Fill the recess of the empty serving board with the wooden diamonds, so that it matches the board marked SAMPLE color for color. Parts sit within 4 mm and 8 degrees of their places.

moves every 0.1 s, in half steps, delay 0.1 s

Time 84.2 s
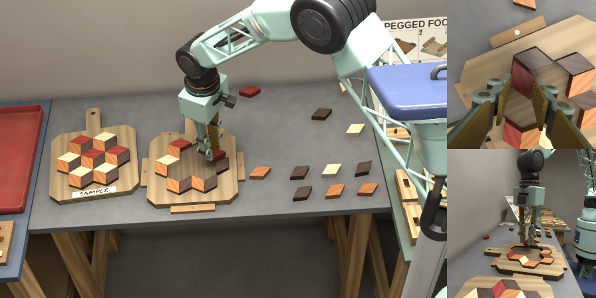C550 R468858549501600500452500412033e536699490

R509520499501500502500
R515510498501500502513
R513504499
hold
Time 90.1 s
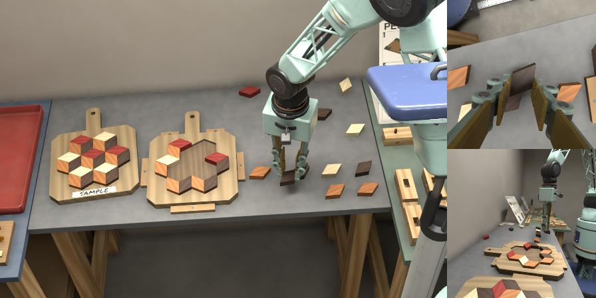C550 R517853527501600499405501531033e565674476

R412500551501484502500
R412502551502484503500
R412502551502484503500
R413502550503484505500
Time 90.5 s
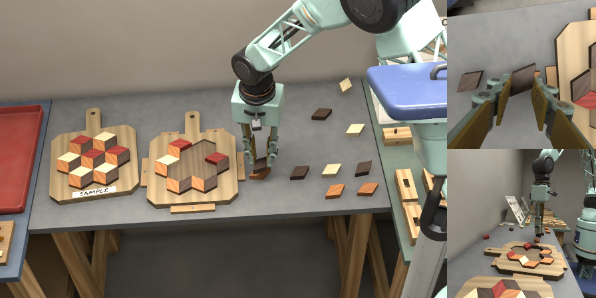C550 R498853538502600499402502519033e554682482

R415502552503484505500
R415502552502484503500
R413504550502484503500
R417510548502484503500
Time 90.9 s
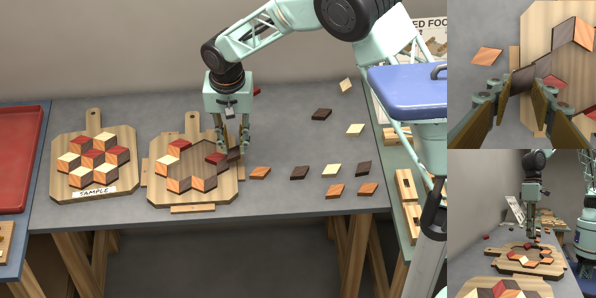C550 R480853549502600499400502507033e544692488

R425514545503484505500
R440516536503486505500
R455512526502490503500
R476508515
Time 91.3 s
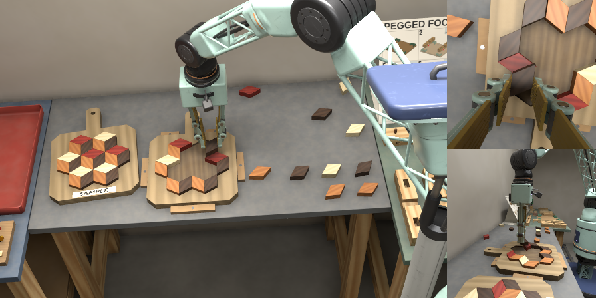C550 R466856556501600499400501497033e536701493

hold
hold
hold
R502508499
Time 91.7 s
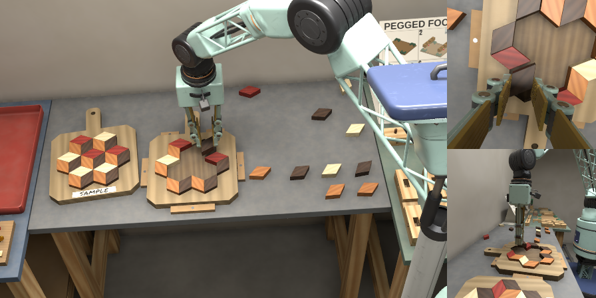C550 R465856557500600500400500497033e536702493

R500516500
R500524500
R502526499
R506522498
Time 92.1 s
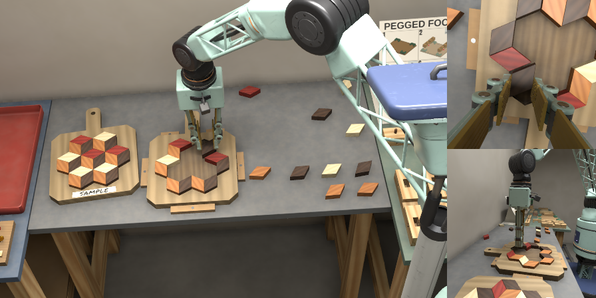C550 R465860557500600500400500497033e535703494

R509512499501500502513
R506502498
hold
hold
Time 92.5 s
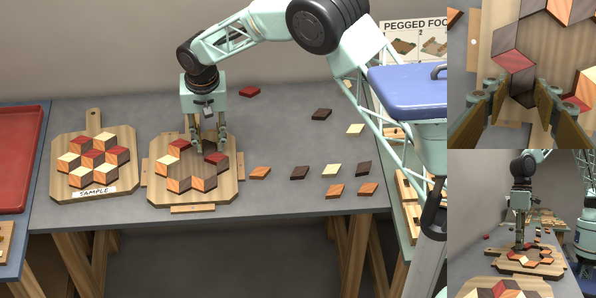C550 R467862557499600500400499497046e535703495

hold
hold
R507484500
R518468503500498500500
R542464506500484500500
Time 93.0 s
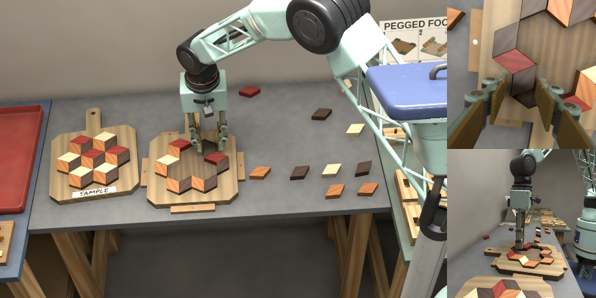C550 R467860557500600500400500497047e535703494

R563476510499470498500
R581486512499462498500
R588492513499462498500
R594496514499462498500
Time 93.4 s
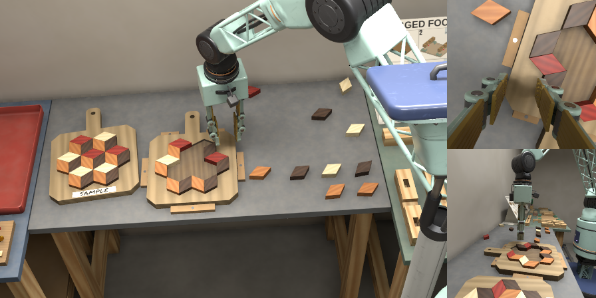C550 R484855559499600500404499471047e547694494

R594498514499462498500
R594500514501462497500
R592500515501462497500
R594500514498462497500
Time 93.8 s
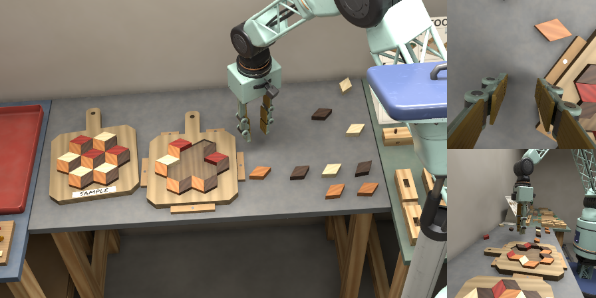C550 R504855563499600501417499445047e559688496

R592500515496462493500
R590500514496462493500
R591498513495464492500
R592500515496464490500
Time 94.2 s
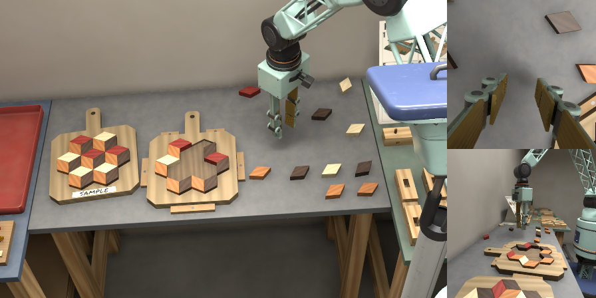C550 R525855566501600498436499424047e568686499

R590502514497462492500
R590500514497462492500
R592500515498462489500
R591502513498462489500
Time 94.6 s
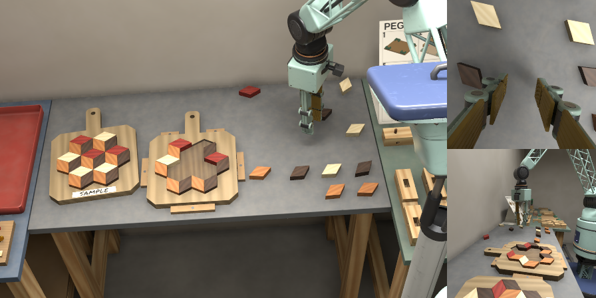C550 R544855569506600497460499408047e577684501

R588504513499462491500
R585510515500462493500
R579516512500464493500
R563518510501470494500
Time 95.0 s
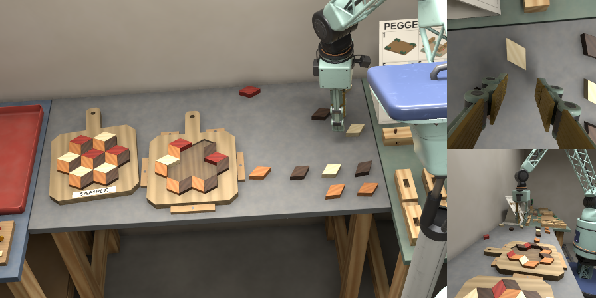C550 R563857572510599498487499401047e585683503

R546518506501478494500
R523510502
R506504501501498497500
hold
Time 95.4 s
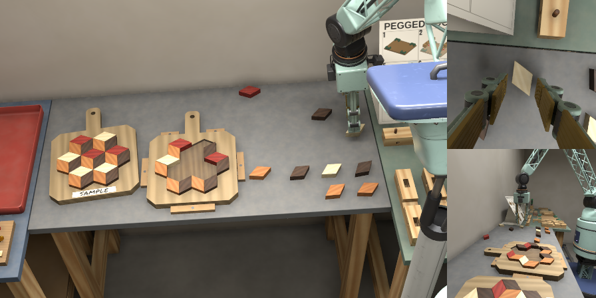C550 R569859572511599500498500400047e587683505

hold
hold
hold
R500518500
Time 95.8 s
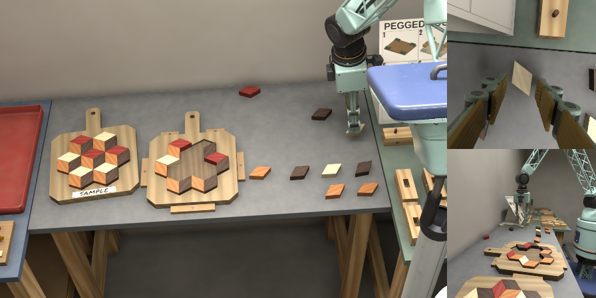C550 R569859572512599500497500400047e587683505

R500534500
R500534500
R502518499
R500508500
